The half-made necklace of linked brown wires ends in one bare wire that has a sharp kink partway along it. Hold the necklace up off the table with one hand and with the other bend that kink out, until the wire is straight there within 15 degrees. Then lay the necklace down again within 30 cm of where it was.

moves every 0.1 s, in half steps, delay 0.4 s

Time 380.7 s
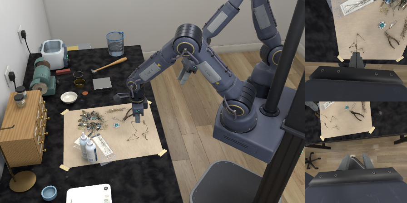C541 R536744573460589479481515597040e606629591 L485758512500600500488500599000e531638492

L505550464
L505544466
L504540468
L503532472
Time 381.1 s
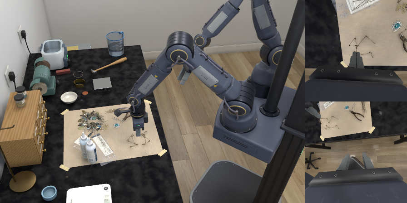C541 R536744573460589479481515597040e606629591 L485772502500600500488500599000e523646490

L505528474
L503522482
L506520485
L507518489
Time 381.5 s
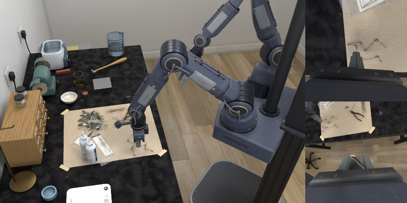C541 R536744573460589479481515597040e606629591 L486781496500600500488500599000e520651487

L503510495
L502506499
L502502499
L502502499
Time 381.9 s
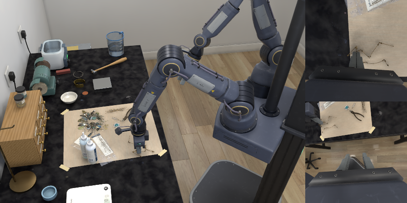C541 R536744573460589479481515597040e606629591 L486786492500600500488500599000e517655485

hold
hold
hold
hold
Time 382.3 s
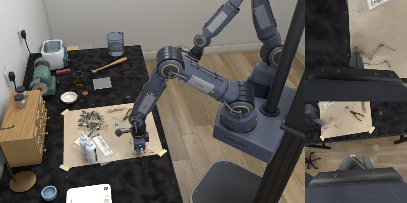C541 R536744573460589479481515597040e606629591 L486787492500600500488500599000e516656485

L502498499
L502496499500500500532
L502494499
hold
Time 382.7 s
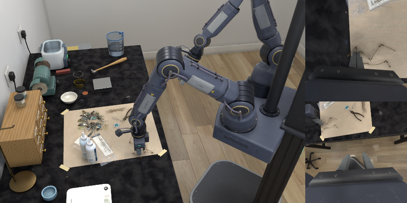C541 R536744573460589479481515597040e606629591 L486787492500600500488500599000e516656485

hold
hold
hold
hold
